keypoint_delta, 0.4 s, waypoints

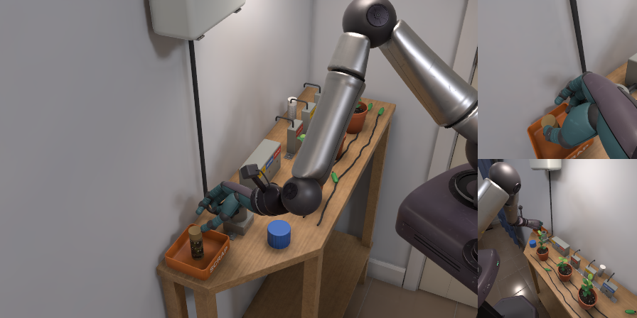R -101 741 806, -77 61 -19, -24 0 97, 24, tips 15 20 124, 15 74 125, 6 43 74, -10 40 66, -22 40 59. Camera 851, -2 59 81, 100 4 0

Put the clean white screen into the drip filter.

R537429585517516499512513485t500502500i500497500m500500499r500500499l500500500
